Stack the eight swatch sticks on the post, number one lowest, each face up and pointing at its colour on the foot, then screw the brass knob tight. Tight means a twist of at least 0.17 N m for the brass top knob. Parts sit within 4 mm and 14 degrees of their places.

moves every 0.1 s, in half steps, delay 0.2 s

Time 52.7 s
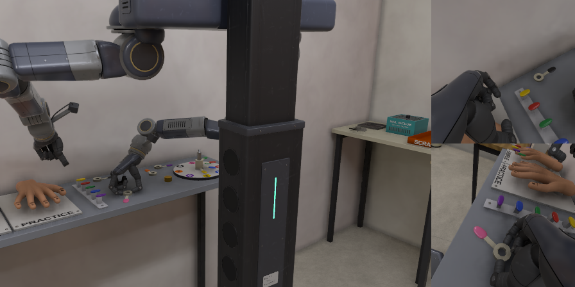C515 R429625543517594470413500451015t517525606i518565608m506543572r490540565l479539558e518574563 L383596536529594519553500416025t516481606i516425608m506457574r490460566l479460559e392515434

R505470503500506500500m500500497r500500497l500500498
R510464507500514500500t500501499m500500497r500500497l500500498
R515462510500524500500m500500497r500501497l500500498
R519462515500532500500
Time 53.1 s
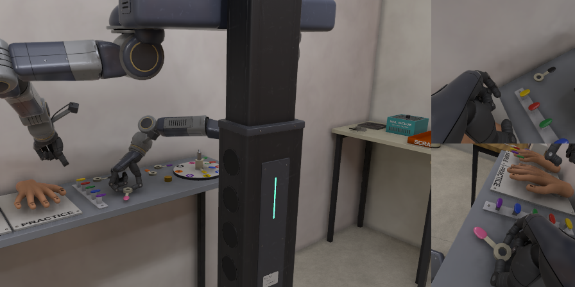C515 R429621543516594469411500454015t517525606i517565608m506543569r490540561l479540555e520575563 L383596536529594519553500416025t516481606i516425608m506457574r490460566l479460559e392515434

R521466519500536500500t500502499m500501498l500501499
R523468523500538500500i501496498m500501498r500501498l500501499
R525470524500538500500t500503499i501495498m500501498l500501498
R527474524500538500500t500504498i501494497m500501498
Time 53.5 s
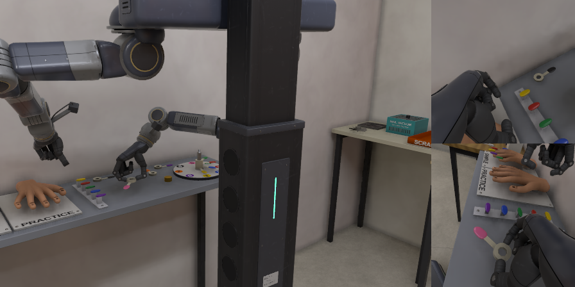C515 R433613548507594466402500481015t517525606i517566608m506544566r490541559l478541553e530580559 L383596536529594519553500415025t516481606i516425608m506457574r490460566l479460559e392515434

R529476525500536500500t500505498i501493497r500501499l500501498
R529478525501536498500i501492497m500500499
R530480528501538498500m500500499r499501499
R530480528500538500500r499501499
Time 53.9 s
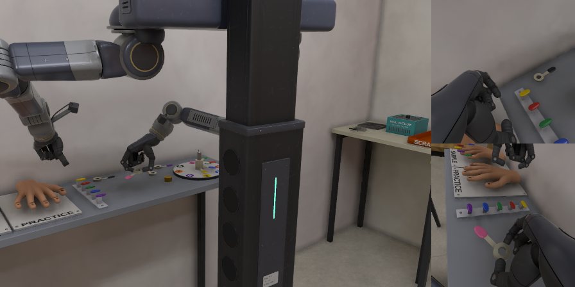C515 R438608553498594465400500506015t517526607i517566608m506545564r490542557l478541551e537584550 L383596536529594519553500416025t516481606i516425608m506457574r490460566l479460559e392515434

R531482526500538500500
R532484527500538500500t499503498i501493497
R531484529500536500500t499501499i501495498
R531486529500536500500t500500499i501496498m500500501l501500501
